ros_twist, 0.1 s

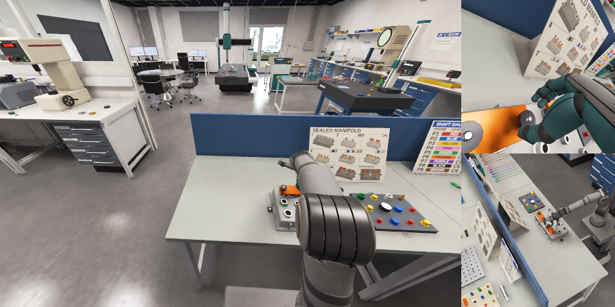R 521 -129 124, 0 0 -100, 65 -76 0, 40, tips 12 13 105, 20 66 106, 5 66 105. Base. Camera 27 163 639, 81 4 -59, 5 -100 0

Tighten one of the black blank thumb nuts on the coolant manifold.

twist: {linear: {x: -0.004, y: -0.003, z: -0.051}, angular: {x: 0.00, y: 0.00, z: 0.00}}
gripper: {position: 0.041}
thumb: {thumb_x: 0.000, thumb_y: 0.000, thumb_z: 0.000}
index: {index_x: 0.000, index_y: 0.000, index_z: 0.000}
middle: {middle_x: 0.000, middle_y: 0.000, middle_z: 0.000}
cmd_vel: {linear: {x: 0.000, y: 0.000}, angular: {z: 0.00}}
